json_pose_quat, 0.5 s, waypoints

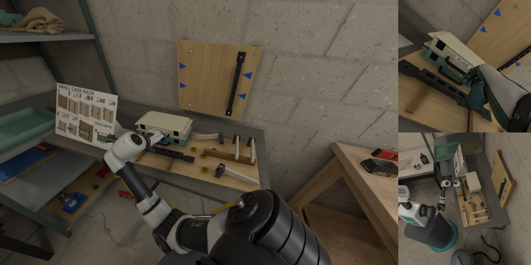R 529 -324 89, 14 -29 -95, 40 -86 32, 37, tips 15 20 124, 21 73 125, 4 73 125, -13 73 121, -27 76 109. Base. Head -51 36. Camera 83 -71 558, 46 -63 -62, -78 -63 6
{"arm": {"position": [0.529, -0.324, 0.089], "rotation": [0.156, 0.964, 0.214, 0.036], "gripper": 0.037, "thumb": [0.015, 0.020, 0.124], "index": [0.021, 0.073, 0.125], "middle": [0.004, 0.073, 0.125], "ring": [-0.013, 0.073, 0.121], "little": [-0.027, 0.076, 0.109]}, "base": [0.000, 0.000, 0.000], "head": [-0.895, 0.620]}

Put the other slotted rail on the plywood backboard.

{"arm": {"position": [0.535, -0.339, 0.039], "gripper": 0.038, "thumb": [0.014, 0.020, 0.124], "ring": [-0.013, 0.074, 0.122], "little": [-0.027, 0.075, 0.109]}, "head": [-0.894, 0.620]}
